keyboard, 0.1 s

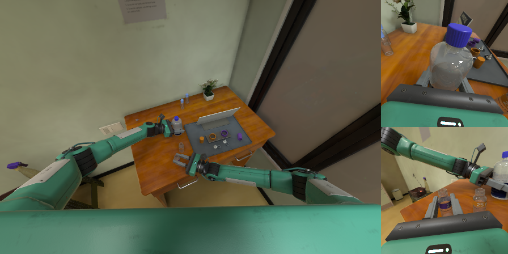R -75 703 334, -94 0 35, 35 0 94, 30. L -65 729 568, 86 36 36, 39 1 -92, 60. Base. Head -1 52. Camera 776, 0 79 62, 100 0 0

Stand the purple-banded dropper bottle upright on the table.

R> x5 L> x5
